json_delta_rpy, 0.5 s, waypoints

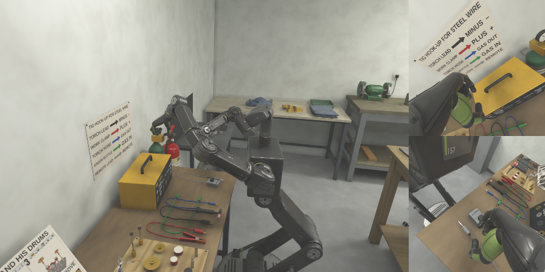R 309 -195 103, -22 -18 -96, -14 98 -15, 15, tips 17 26 106, 17 68 108, 6 43 74, -10 40 66, -21 39 60. L 567 63 384, 0 0 -100, -100 0 0, 15, tips 17 -26 106, 17 -68 108, 6 -43 74, -10 -40 66, -21 -39 60. Base. Camera 171 1381 947, 12 -92 -38, -99 -13 1

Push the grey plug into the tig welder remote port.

{"right": {"position": {"x": -19.3, "y": 9.3, "z": -60.6}, "rotation": {"roll": 8.7, "pitch": 3.1, "yaw": -21.3}, "thumb": {"thumb_x": -0.1, "thumb_y": 0.5, "thumb_z": 0.1}, "index": {"index_x": -0.2, "index_y": -0.7, "index_z": 0.0}, "middle": {"middle_x": -0.2, "middle_y": -0.7, "middle_z": -0.4}, "ring": {"ring_x": 0.0, "ring_y": 0.2, "ring_z": -0.4}, "little": {"little_x": 0.3, "little_y": -0.2, "little_z": -0.7}}, "left": {"position": {"x": -0.6, "y": 0.4, "z": 0.5}, "rotation": {"roll": 0.0, "pitch": -0.1, "yaw": 0.0}, "grip": 0.16, "thumb": {"thumb_x": 0.0, "thumb_y": 0.1, "thumb_z": 0.0}, "index": {"index_x": -0.3, "index_y": -0.3, "index_z": 0.3}, "middle": {"middle_x": -0.1, "middle_y": -0.1, "middle_z": 0.7}, "little": {"little_x": 0.6, "little_y": 0.1, "little_z": 0.5}}, "base": {"forward": -0.4, "left": 0.4, "turn_left": 0.0}}
